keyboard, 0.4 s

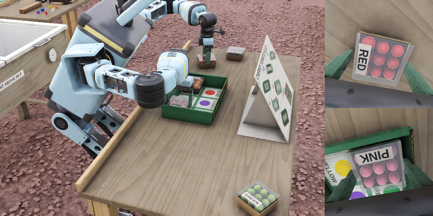R 43 783 1293, 0 100 0, -94 0 34, 88. L 208 787 1757, -1 100 0, 7 0 -100, 100. Base. Camera 1636, -2 53 85, 100 4 0

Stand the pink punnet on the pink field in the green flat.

R> f1 s1 z15 L> x14
